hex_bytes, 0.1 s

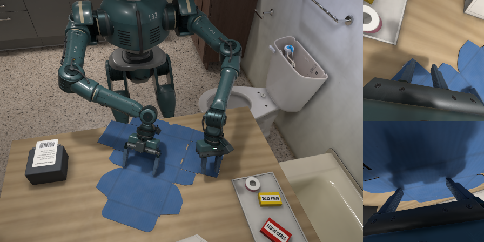R -123 905 548, -16 81 -56, 96 -1 -29, 110. L 141 881 528, -1 91 -42, -96 -13 -25, 40. Base. Camera 924, 3 75 66, 100 -4 0

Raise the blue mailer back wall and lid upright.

85F84B7BF795824755000800800800800800800A35800800800
